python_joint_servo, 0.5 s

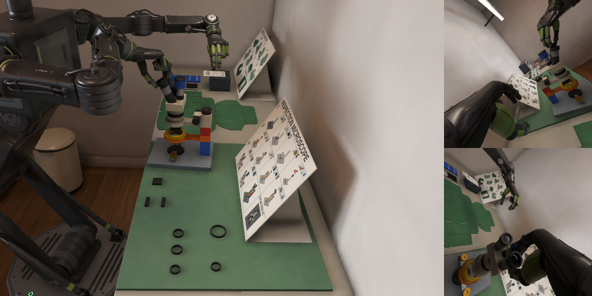R joints 90 8 -83 124 37 -84 59, 379 130 318, 42 7 -90, 56 77 32, 30, tips 15 22 124, 23 67 126, 7 66 125, -10 43 56, -22 42 51. L joints 68 67 -61 52 145 -87 -87, 505 434 276, 19 -47 -86, -32 80 -51, 51, tips 15 -14 124, 24 -80 125, 6 -80 125, -10 -41 66, -21 -39 59. Torso joints 435. Base. Camera 735 -935 778, -11 83 -54, 98 17 6
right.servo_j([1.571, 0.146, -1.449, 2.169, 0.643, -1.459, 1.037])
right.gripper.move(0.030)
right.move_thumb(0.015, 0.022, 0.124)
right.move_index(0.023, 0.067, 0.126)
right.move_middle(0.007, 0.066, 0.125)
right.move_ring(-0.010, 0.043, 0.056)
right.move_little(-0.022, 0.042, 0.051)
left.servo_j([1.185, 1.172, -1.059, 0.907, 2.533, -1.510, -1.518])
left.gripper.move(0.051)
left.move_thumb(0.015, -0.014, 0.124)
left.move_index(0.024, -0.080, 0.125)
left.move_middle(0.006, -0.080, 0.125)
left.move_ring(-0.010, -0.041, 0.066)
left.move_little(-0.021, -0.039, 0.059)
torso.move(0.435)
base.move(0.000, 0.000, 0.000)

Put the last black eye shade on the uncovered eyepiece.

right.servo_j([1.550, 0.151, -1.471, 2.160, 0.612, -1.440, 1.034])
right.gripper.move(0.015)
right.move_thumb(0.016, 0.033, 0.122)
right.move_index(0.023, 0.061, 0.124)
right.move_middle(0.006, 0.062, 0.124)
right.move_ring(-0.010, 0.044, 0.056)
right.move_little(-0.021, 0.041, 0.051)
left.move_middle(0.006, -0.079, 0.125)
